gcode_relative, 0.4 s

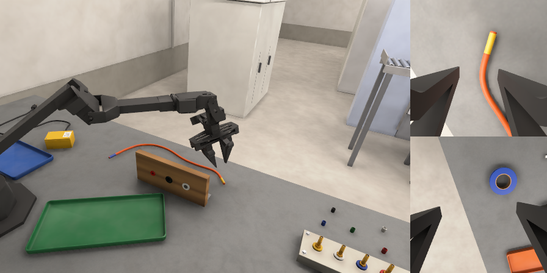R 379 -640 197, -4 -1 -100, 8 100 -1, 66. L 558 104 59, 9 -22 -97, -90 40 -18, 34. Camera -21 -209 532, 72 47 -51, 57 -82 7

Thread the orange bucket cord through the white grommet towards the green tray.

T2 G91 G1 X4.3 Y3.4 Z-13.1 A1.4 B-0.5 C0.1 S25.7
